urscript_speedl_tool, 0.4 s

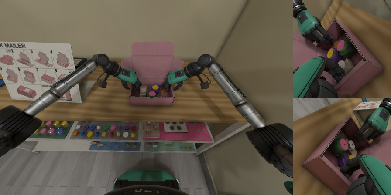R 141 394 412, 0 97 26, -100 0 1, 32, tips 14 23 124, 23 70 125, 6 70 125, -10 40 65, -21 39 59. L -84 391 416, 0 96 27, -100 0 1, 32, tips 15 -23 125, 24 -70 125, 7 -70 125, -10 -40 65, -21 -39 59. Base. Head 0 41. Camera 440, 0 75 66, 100 0 0

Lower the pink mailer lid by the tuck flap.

speedl(in_tool([-0.007, -0.023, -0.112, -0.02, -0.11, -0.02]), a=5) # right
rq_move(165) # right
set_thumb([0.002, -0.002, 0.000]) # right
set_index([0.000, 0.000, 0.000]) # right
set_middle([0.000, 0.005, 0.000]) # right
set_ring([0.000, 0.000, 0.000]) # right
set_little([-0.001, -0.001, 0.003]) # right
speedl(in_tool([-0.003, -0.006, -0.156, -0.02, 0.03, -0.21]), a=5) # left
rq_move(171) # left
set_thumb([0.000, -0.002, 0.000]) # left
set_index([0.000, 0.000, 0.000]) # left
set_middle([0.000, 0.000, 0.000]) # left
set_ring([0.000, 0.000, 0.000]) # left
set_little([0.000, 0.000, 0.000]) # left
set_base([0.000, 0.000, 0.000])
set_head([0.00, 0.00])
